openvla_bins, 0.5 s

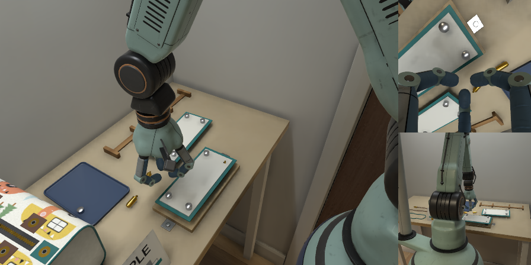R -74 90 623, 4 76 64, -98 -8 16, 20, tips 0 -18 132, 15 9 133, -15 9 133. Base. Camera 540, -3 -76 -65

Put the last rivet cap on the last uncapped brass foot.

75 113 147 124 73 81 36 128 128 128 128 128 128 128 128 128 128 128 128
